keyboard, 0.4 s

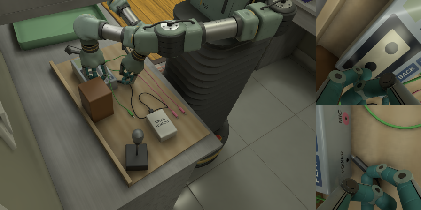R -76 774 728, -39 92 -4, 92 39 8, 12, tips 0 29 103, 7 2 143, -7 1 143. L -184 719 682, 0 100 0, -32 0 95, 23, tips 0 -28 102, -5 -6 140, -7 -22 140. Base. Camera 1578, 8 79 61, 100 -10 0

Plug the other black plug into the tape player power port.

R> d6 r8 w7 q3 x2 L> x1 thumb 0 0 -1
